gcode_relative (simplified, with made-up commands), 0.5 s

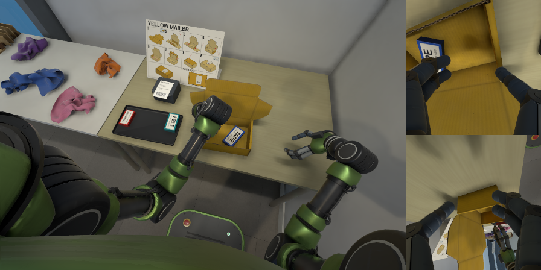R 500 -259 137, 18 55 -82, -95 32 0, 55, tips 0 -37 146, 12 35 147, -12 35 147. L 525 98 121, 24 -11 -97, 37 93 -1, 65, tips 0 42 145, 12 -41 147, -12 -40 147. Base. Camera 97 15 806, 47 12 -87, 24 -97 0

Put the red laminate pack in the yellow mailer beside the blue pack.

T1 G91 G1 X0.0 Y0.0 Z0.0 A0.0 B0.0 C0.0 S54.7
T2 G91 G1 X-4.8 Y124.9 Z-9.9 A0.5 B2.0 C6.5 S65.4
